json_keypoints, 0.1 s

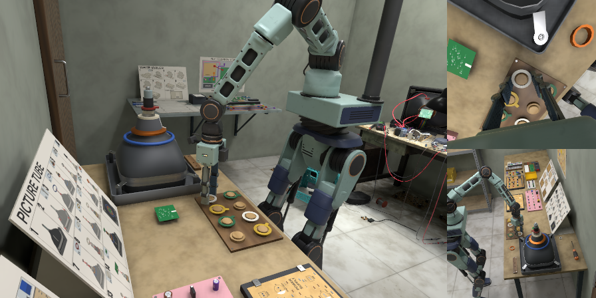R 505 64 26, 0 0 -100, -75 -66 0, 47. Base. Camera 857 801 480, -44 -83 -34, -89 45 6
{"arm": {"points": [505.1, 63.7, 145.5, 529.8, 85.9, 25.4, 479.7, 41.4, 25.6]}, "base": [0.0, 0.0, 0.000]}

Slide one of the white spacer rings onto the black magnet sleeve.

{"arm": {"points": [505.5, 63.6, 151.5, 526.9, 82.9, 31.5, 483.5, 44.4, 31.6]}, "base": [0.1, 0.0, 0.000]}
